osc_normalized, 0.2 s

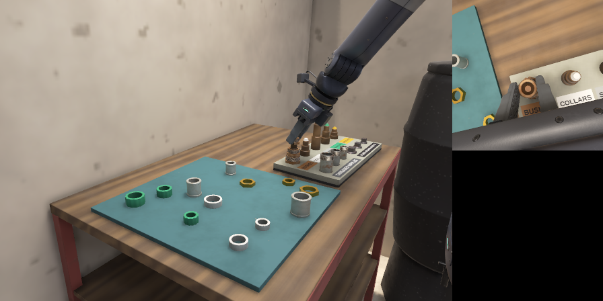R 550 -171 915, 50 -3 -87, -6 -100 0, 28. Base. Camera 204 628 1168, 55 -77 -32, -81 -59 0

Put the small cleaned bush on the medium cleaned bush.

[-0.002, 0.002, -0.065, 0.000, 0.000, 0.000, 1.00, 0.000, 0.000, 0.000]
